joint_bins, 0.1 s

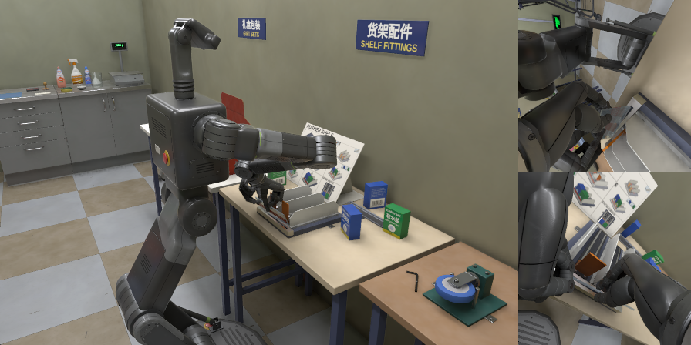R joints 77 9 -119 123 29 -98 123, 306 -2 82, 5 -6 -100, 100 0 5, 0, tips 14 23 127, 21 41 122, 4 28 104, -10 43 57, -22 42 52. L joints 50 50 -80 115 95 -63 -147, 286 77 78, 28 -67 -69, 93 2 37, 0, tips 15 -39 123, 23 -52 126, 6 -53 125, -10 -40 60, -21 -39 54. Torso joints 376. Base. Camera -423 -1198 786, 45 81 -37, 87 -49 -2

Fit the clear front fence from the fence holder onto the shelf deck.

128 127 129 129 129 125 128 1 128 128 128 128 129 128 128 129 129 128 128 128 128 128 128 128 128 128 128 128 128 128 1 128 128 128 128 128 128 128 128 128 128 128 128 128 128 128 128 128 128 128
